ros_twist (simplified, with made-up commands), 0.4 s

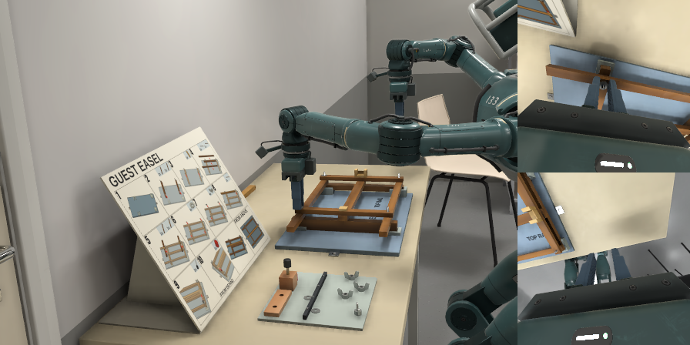R 362 -222 974, 0 -1 -100, -1 -100 1, 30. L 570 232 856, 0 0 -100, -1 -100 0, 16. Base. Camera 214 1632 1323, 30 -92 -26, -95 -29 -6

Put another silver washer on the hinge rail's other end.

right_twist: {linear: {x: 0.000, y: 0.000, z: 0.000}, angular: {x: 0.00, y: 0.00, z: 0.00}}
right_gripper: {position: 0.030}
left_twist: {linear: {x: 0.000, y: 0.000, z: 0.000}, angular: {x: -0.01, y: -0.01, z: 0.00}}
left_gripper: {position: 0.030}
cmd_vel: {linear: {x: 0.000, y: 0.000}, angular: {z: 0.000}}
